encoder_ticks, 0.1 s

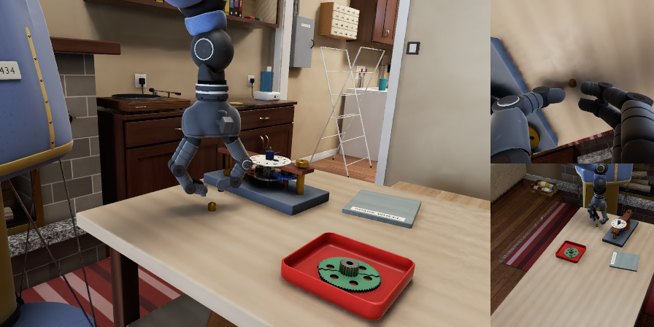R joints 117 35 -117 118 -70 14 -41, 672 -156 38, 1 0 -100, -86 -52 -1, 22, tips 0 -23 158, 15 22 160, -15 21 160. Torso joints 512. Camera 845 -823 278, -15 95 -26, 98 17 4
3384,2447,712,3394,1251,2202,1585,22,0,-23,158,15,22,160,-15,21,160,512

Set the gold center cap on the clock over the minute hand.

3382,2448,710,3394,1254,2199,1585,22,0,-23,158,15,22,160,-15,21,160,512
